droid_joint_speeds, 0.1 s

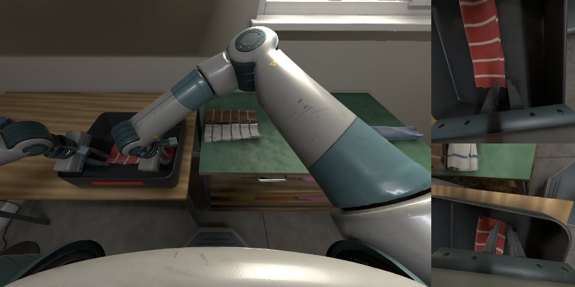R joints 101 -18 -110 102 -102 75 32, 442 213 33, 32 0 -95, -95 0 -32, 22. L joints 94 91 -107 134 66 -67 -41, 442 463 33, 33 0 -94, -94 0 -33, 22. Torso joints 635. Base. Head 0 52. Camera 129 4 553, 61 0 -79, 0 -100 0

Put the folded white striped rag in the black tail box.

[-0.02, 0.11, 0.25, -0.02, 0.43, 0.02, -0.26, 0.73, 0.13, -0.03, 0.19, -0.03, 0.59, -0.51, -0.19, 0.73, 0.000, 0.000, 0.000, 0.00, 0.00, 0.00]
